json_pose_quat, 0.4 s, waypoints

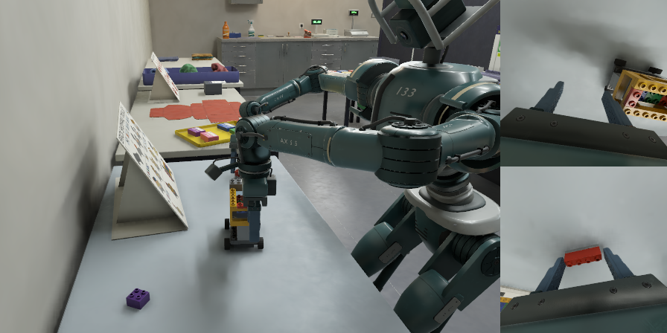R 419 -367 27, 16 30 -94, -88 47 1, 72. L 492 150 107, 1 0 -100, -15 -99 0, 72. Base. Camera 642 894 533, -18 -92 -36, -98 19 0
{"right": {"position": [0.419, -0.367, 0.027], "rotation": [0.147, -0.506, 0.845, 0.091], "gripper": 0.072}, "left": {"position": [0.492, 0.150, 0.107], "rotation": [0.001, -0.997, 0.073, -0.005], "gripper": 0.072}, "base": [0.000, 0.000, 0.000]}

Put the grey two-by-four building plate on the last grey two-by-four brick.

{"right": {"position": [0.422, -0.361, 0.016], "rotation": [0.151, -0.505, 0.845, 0.092]}}
